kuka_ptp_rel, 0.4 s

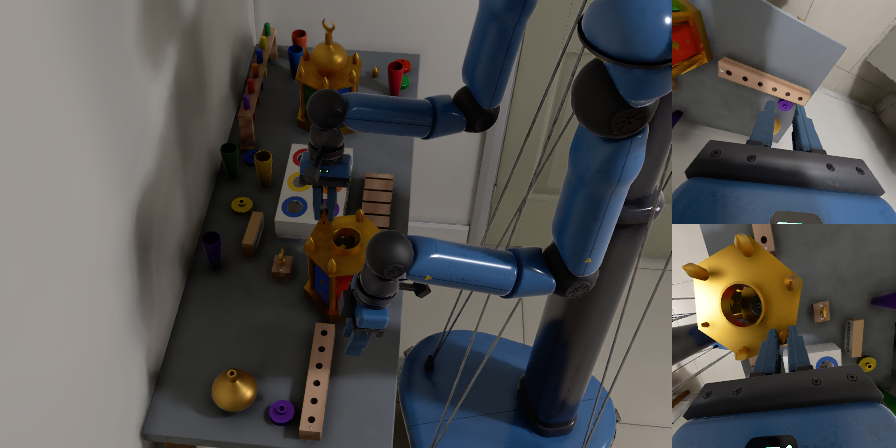R joints -10 -1 112 14 -104 119, 433 -103 180, 7 25 -97, 97 -26 0, 15. L joints -1 -7 120 0 -99 -3, 431 214 187, 24 0 -97, 6 100 2, 27. Torso joints 815. Base. Camera 592 1054 1404, -11 -67 -73, -99 16 0

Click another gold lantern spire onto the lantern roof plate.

R: PTP_REL {A1 0.18, A2 -0.50, A3 -2.09, A4 -0.11, A5 2.44, A6 -0.80}
R: GRIP(0.4)
L: PTP_REL {A1 -0.03, A2 0.08, A3 -0.10, A4 -0.01, A5 -0.01, A6 0.02}
